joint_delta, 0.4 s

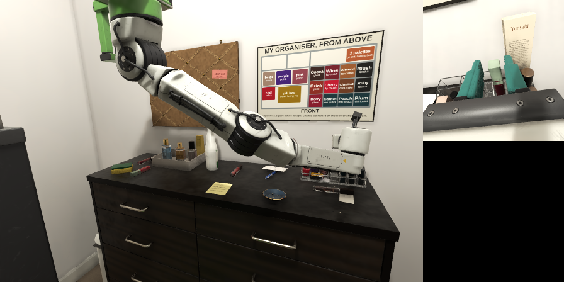R joints 89 53 -67 41 -48 50 -97, 777 -570 148, 96 1 -26, 1 -100 0, 36. Torso joints 563. Base. Camera -176 -464 361, 88 43 -22, 43 -90 -5

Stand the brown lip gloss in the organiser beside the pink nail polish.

R652512418657377434679500 B500500500
